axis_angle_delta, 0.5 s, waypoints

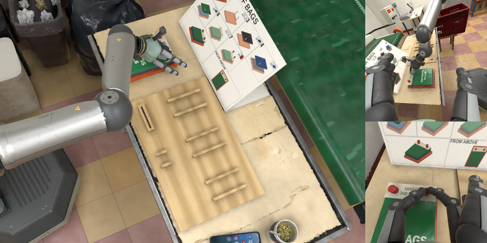R 750 -69 864, 73 -7 -68, -4 -100 6, 2, tips 0 -10 144, 23 90 139, 0 10 147, -23 86 141. L 565 140 1129, 2 -91 -41, -93 14 -35, 126, tips 0 76 145, 23 -74 147, 0 -74 147, -23 -74 147. Base. Camera 281 -616 2013, 29 24 -93, 82 -55 12

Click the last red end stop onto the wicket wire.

right position: 0.0 0.1 0.3; rotation: -0.07 0.98 0.20 1.2; gripper: 0.4; thumb: 0.0 -0.2 0.0; index: 0.0 0.1 -0.1; middle: 0.0 0.1 0.0; ring: 0.0 0.2 -0.2
left position: 0.3 0.0 -0.1; rotation: 0.93 0.35 0.11 0.1
base: 0.0 0.0 0.0
